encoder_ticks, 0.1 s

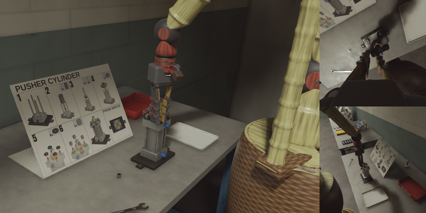R joints -37 0 35 111 0 34 40, 376 259 180, 0 0 -100, -6 -100 0, 19. Torso joints 266. Base. Camera -470 909 641, 74 -56 -37, -58 -81 9
1630,2053,2446,3309,2047,2433,2508,19,266,0,0,2048

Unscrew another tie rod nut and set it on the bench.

1650,2048,2446,3311,2048,2431,2488,18,265,0,0,2048
